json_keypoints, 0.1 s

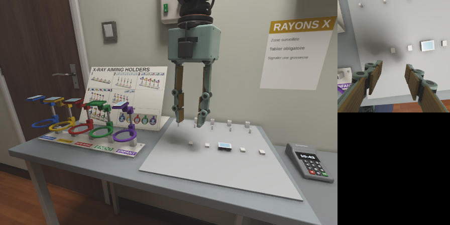R 582 -322 125, 1 2 -100, -23 -97 -2, 57. Camera 135 -400 284, 90 30 -31, 31 -95 -1
{"arm": {"points": [581.6, -324.0, 244.8, 591.4, -284.5, 125.6, 573.4, -359.2, 124.1]}}

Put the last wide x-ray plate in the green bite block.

{"arm": {"points": [596.4, -368.6, 219.8, 601.1, -330.4, 99.8, 593.6, -406.9, 99.8]}}
